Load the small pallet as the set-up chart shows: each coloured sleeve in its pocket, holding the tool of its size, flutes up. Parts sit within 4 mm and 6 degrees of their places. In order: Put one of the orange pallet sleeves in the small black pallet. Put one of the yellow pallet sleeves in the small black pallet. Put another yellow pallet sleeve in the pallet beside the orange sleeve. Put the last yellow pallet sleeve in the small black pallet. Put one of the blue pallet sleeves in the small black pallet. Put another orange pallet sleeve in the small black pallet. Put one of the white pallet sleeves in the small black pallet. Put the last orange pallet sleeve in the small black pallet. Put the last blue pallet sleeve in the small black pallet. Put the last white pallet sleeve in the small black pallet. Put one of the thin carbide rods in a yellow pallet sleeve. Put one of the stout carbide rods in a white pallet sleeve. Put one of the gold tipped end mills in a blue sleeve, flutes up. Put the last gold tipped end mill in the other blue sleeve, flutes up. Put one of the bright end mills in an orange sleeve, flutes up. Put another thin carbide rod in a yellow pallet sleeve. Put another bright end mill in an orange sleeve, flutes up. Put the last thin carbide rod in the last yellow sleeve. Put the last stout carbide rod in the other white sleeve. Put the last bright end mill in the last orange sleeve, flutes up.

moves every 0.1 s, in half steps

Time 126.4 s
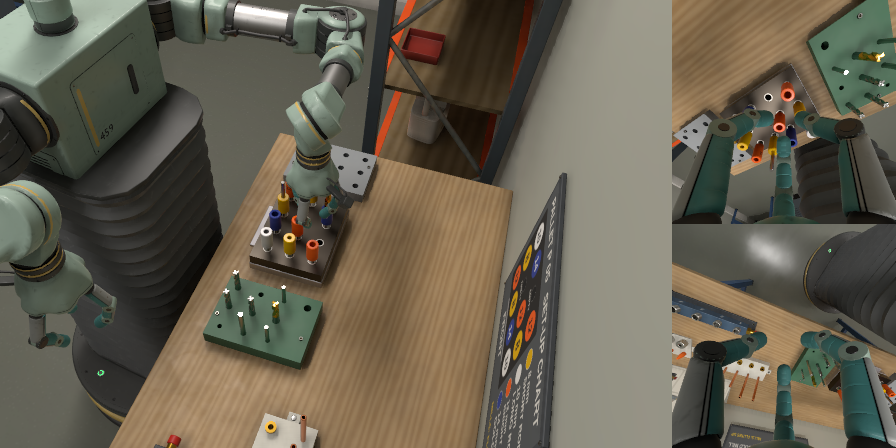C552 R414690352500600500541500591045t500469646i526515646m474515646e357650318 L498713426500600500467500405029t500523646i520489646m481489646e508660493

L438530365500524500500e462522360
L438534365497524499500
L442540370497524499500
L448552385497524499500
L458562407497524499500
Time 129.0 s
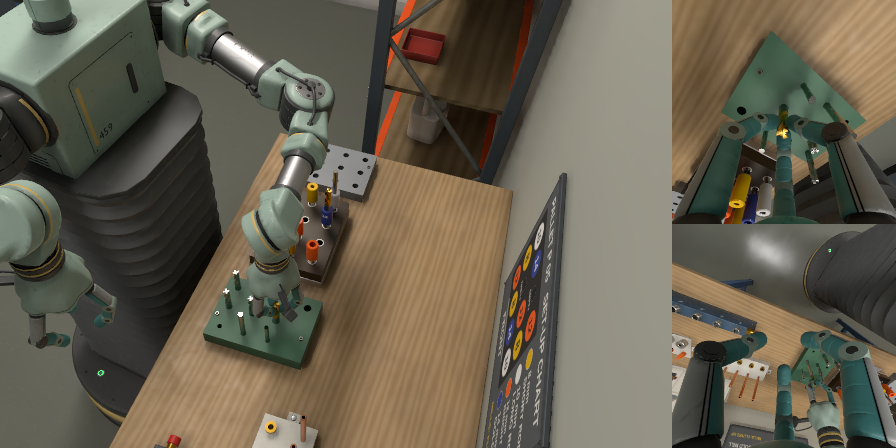C552 R414690352500600500541500591045t500469646i526515646m474515646e357650318 L482737389500600500439500421008t500512647i512493646m490494647e493673458

L499450503t500493496i491505495m510506494
L498418511
L497386527
L495376553t500491496i490505495m511506494
L493380582i488506494m512507493
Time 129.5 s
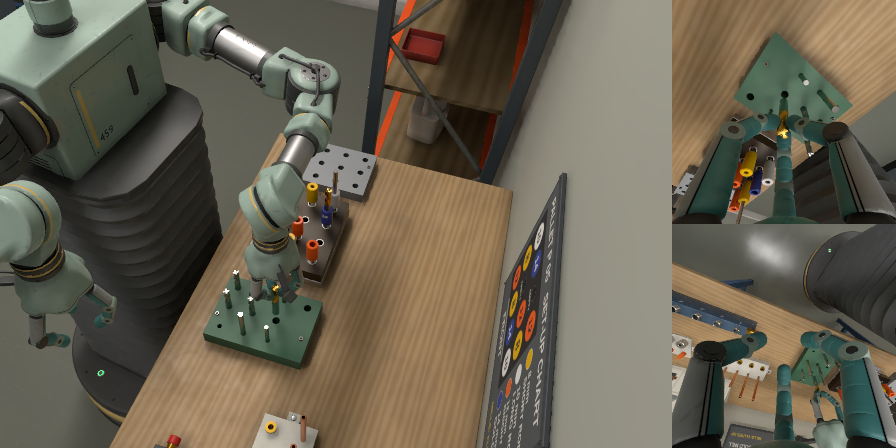C552 R414690352500600500541500591045t500469646i526515646m474515646e357650318 L482722391500600500439500421009t500512646i512493646m490494647e497663461

L492400608t500489495i487507493m514508492e544448582
L490418626
L490436638
L489448645
L488462650502500499500
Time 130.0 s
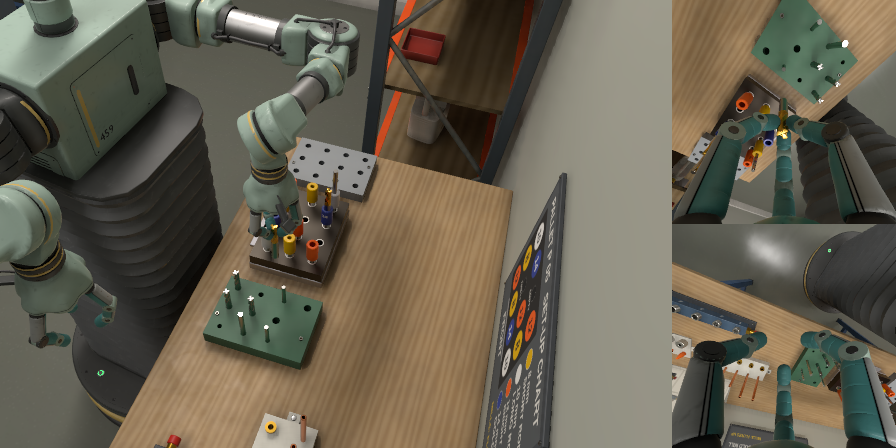C552 R414690353500600500541500591045t500469646i526515646m474515646e357650318 L481707412500600499439499421008t500512646i512493646m491494647e505655481

L487474651
L489494639
L491516617
Re504502499 L493534584e506536573
L495540549
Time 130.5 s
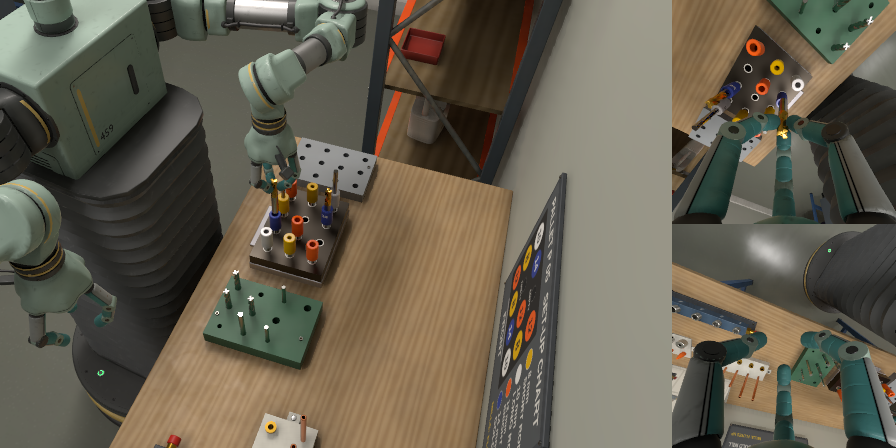C552 R414689353500600500541500591045t500469646i526515646m474515646e357651318 L479706440501600499439500421008t500512646i512493646m491494647e509655502

L496532523
L497518510
hold
hold
hold
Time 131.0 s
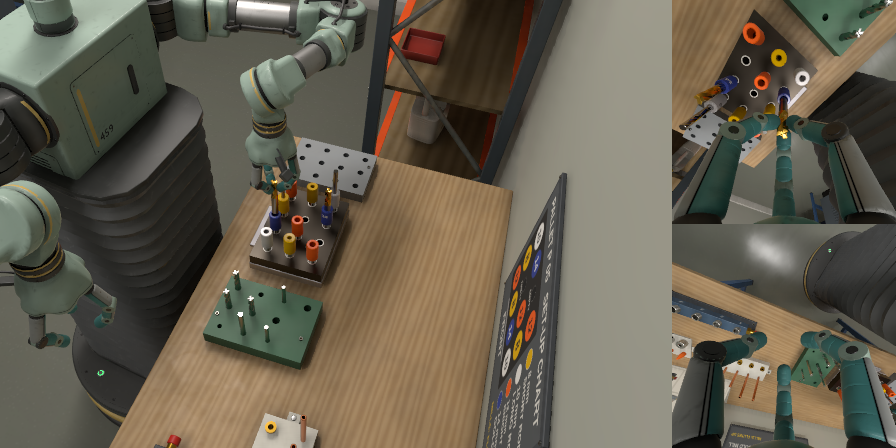C552 R414690352500600500541500591045t500469646i526515646m474515646e357651318 L478711442500600500439500421008t500512646i512493646m491494647e509659505

L499498503
hold
L499500503
L497502503
L497504503
L497506503
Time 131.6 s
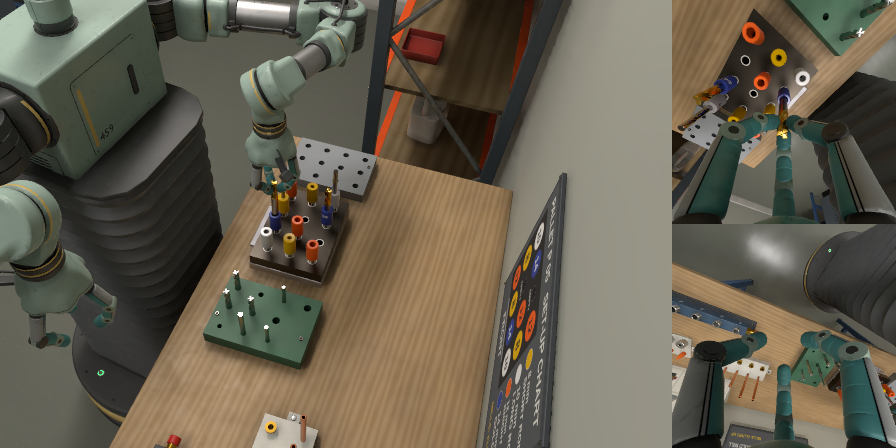C552 R414690352500600500541500591045t500469646i526515646m474515646e357651318 L478711442500600500439500421008t500512646i512493646m491494647e509660505

L499508503
L499510503
L499510503
L498512505
L498512505
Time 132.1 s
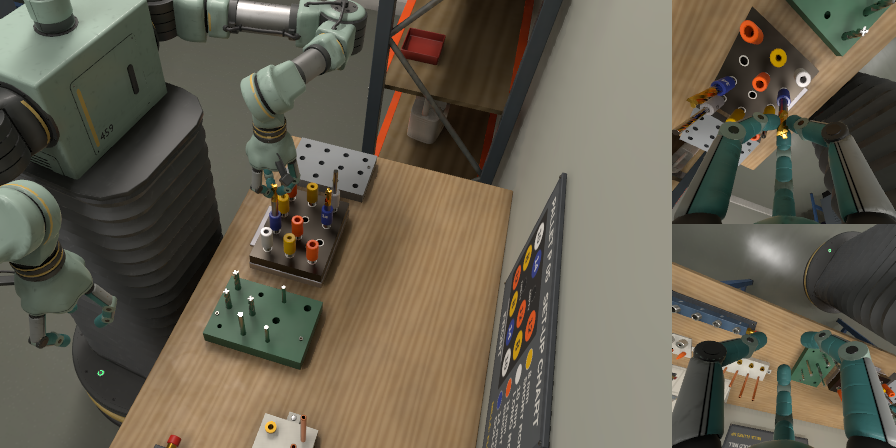C552 R414690352500600500541500591045t500469646i526515646m474515646e357651318 L478713442500600500439500421008t500512646i512493646m491494647e509661505

L500512504
L499512503
L499512503
L499512503
L499512503
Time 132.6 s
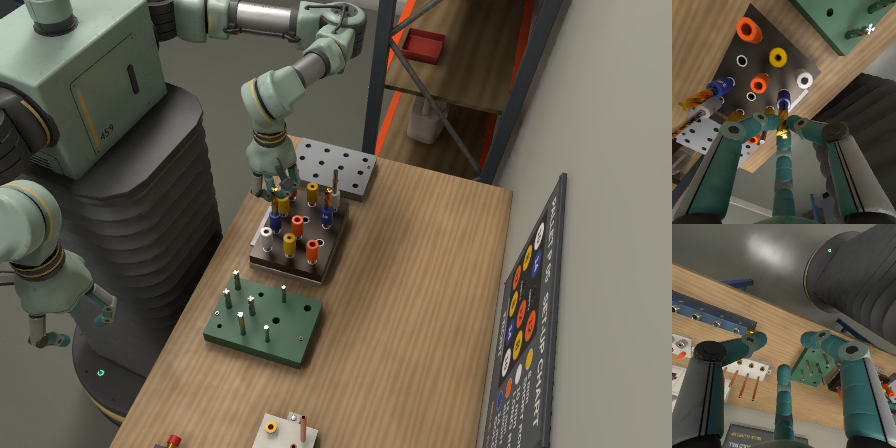C552 R414690352500600500541500591045t500469646i526515646m474515646e357651318 L478716442500600500439500421008t500512646i512493646m491494647e509663505

L499512503
L499512503
L499512503
L499512503
L499512503
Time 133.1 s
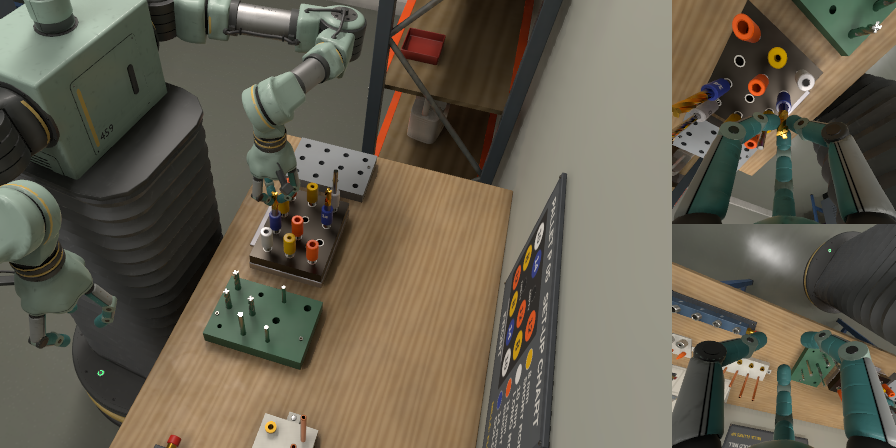C552 R414690352500600500541500591045t500469646i526515646m474515646e357651318 L478720442500600500439500421008t500512646i512493646m491494647e509665505

L499512503
L499508503
hold
L498504505
hold
L499498503
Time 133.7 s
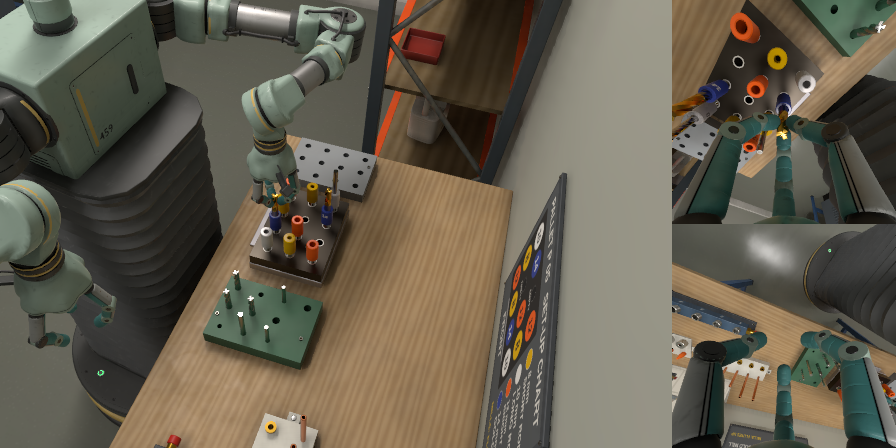C552 R414690352500600500541500591045t500469646i526515646m474515646e357651318 L478721442500600500439500421008t500512646i512493646m491494647e509666506

hold
hold
L499498503
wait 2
L498494505t500492496i489506494m511506494
L498490505t500497499i496502498m504502498
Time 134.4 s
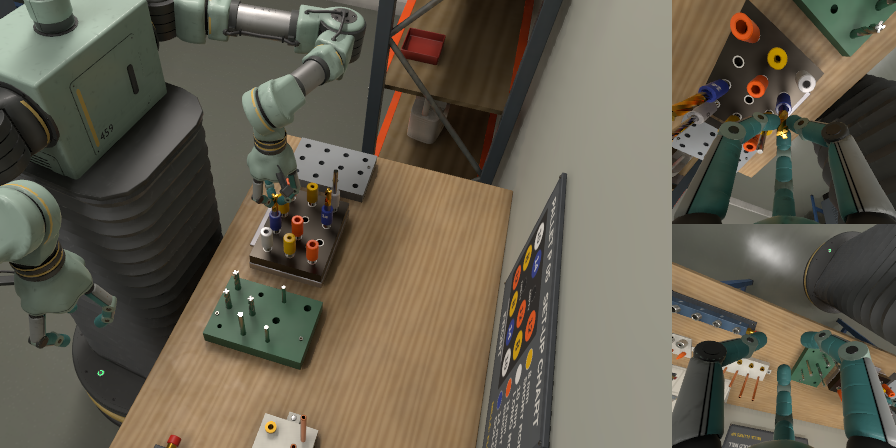C552 R414690352500600500541500591045t500469646i526515646m474515646e357651318 L478721442500600500439500421008t500512646i512493646m490494647e509666505

L497468503t500501500i501500500m499500500
L497448497500502500500t500502500i502499500m498499500
L495438476500506500500t500503500i503499500m498499500
L490446452500510500500t500504500i503498500m497498500
L485470422500514500500t500508500i506496500m492495500
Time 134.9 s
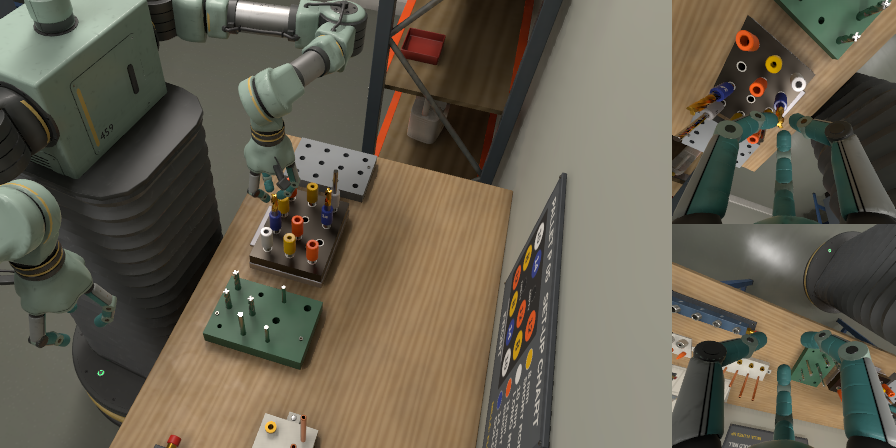C552 R414689353500600500541500591045t500469646i526515646m474515646e357651318 L478712438500600500436500423016t500516647i515491646m487492647e509660502

L482494396500514500500i504497500
L480516379500514500500i503498500
L478528374500514500500t500502500e470518377
Re504502499 L478534374498514501500
L478538376497514499500
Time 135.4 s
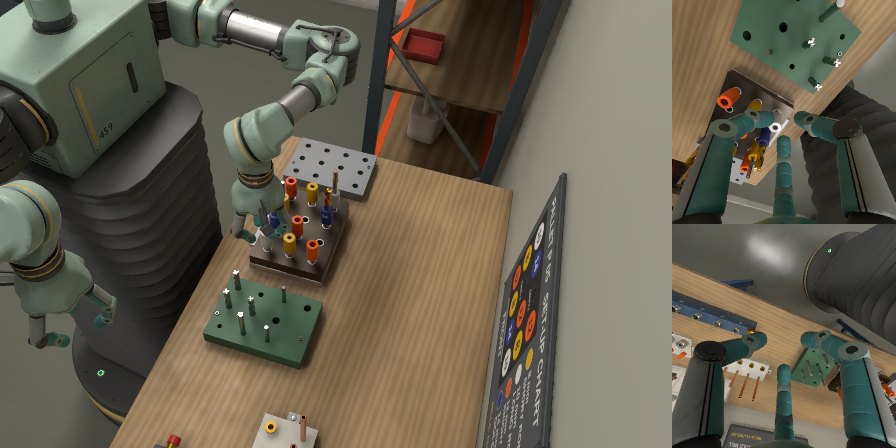C552 R414689352500600500541500591045t500469646i526515646m474515646e357650318 L474716414500600501429500430028t500522647i519489646m481489647e505660480

L478548380497514499500
L478552386497514499500
L483558404497514499500
L486562428497514499500
L491554459497514499500
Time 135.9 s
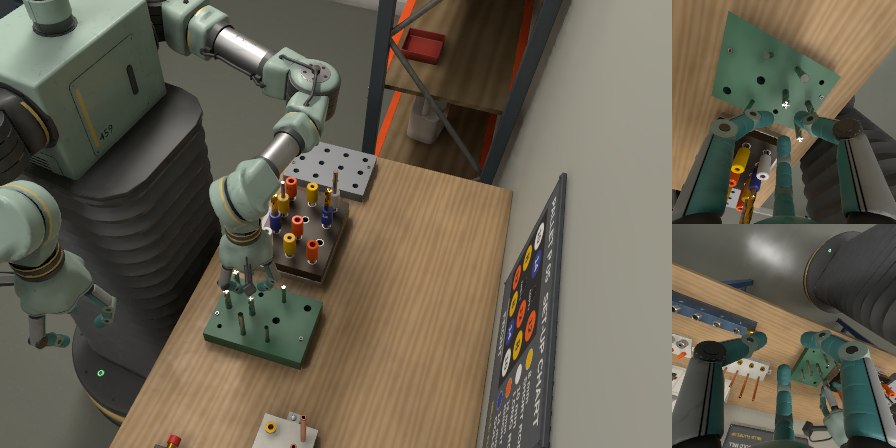C552 R414690352500600500541500591045t500469646i526515646m474515646e357651318 L471726395500600501423500436028t500522647i519489646m481488647e496666461

L495542481497514499500
hold
L498510501500506500500
L501502502
hold
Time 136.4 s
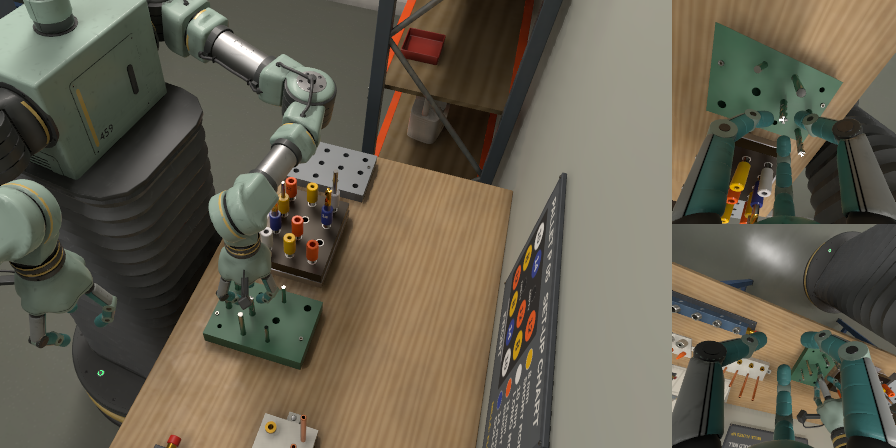C552 R414690353500600500541500591045t500469646i526515646m474515646e357651318 L470732392500600500419500441028t500522647i519489646m481488647e494669458

hold
hold
L499514503t500494500i496502500m505503500
L499530503
L497540503i496502500m505503500
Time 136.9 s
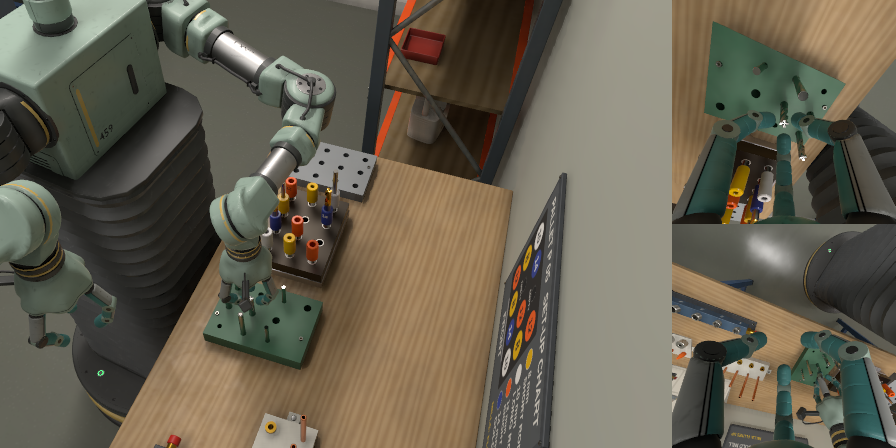C552 R414690352500600500541500591045t500469646i526515646m474515646e357651318 L470735392500600500419500441020t500517647i516490647m484491647e494670458

L497536503t500494500i496503500m506504499
L497524503t500495500i496503500m505503499
L499514503t500495500i496503500m505503500
Lt500494500i496502500m504503500
Lt500494500i495502500m502501500
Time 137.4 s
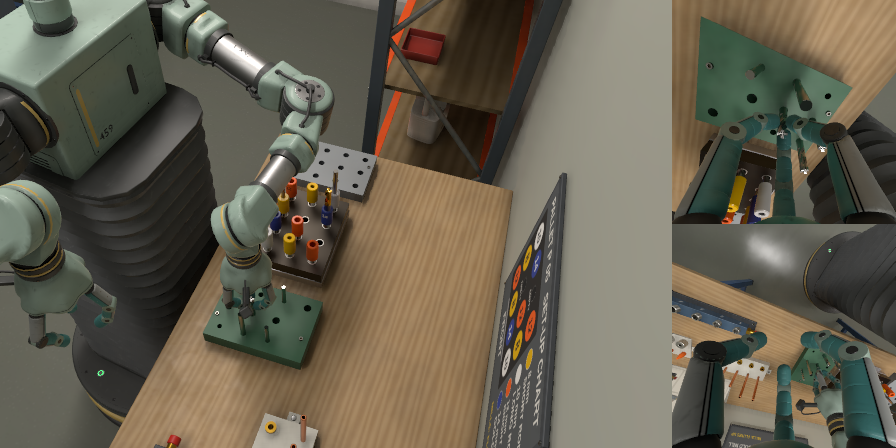C552 R414690352500600500541500591045t500469646i526515646m474515646e357651318 L470739392500600500419500441009t500511647i512493647m489494647e493674458

L500500504t500496498i495503497m505503497
Lt500494495i490506493m511506493
L500496504t500491493i486509490m515509490
L499486503i486508492m514508491
L499462503i487507493m513507492
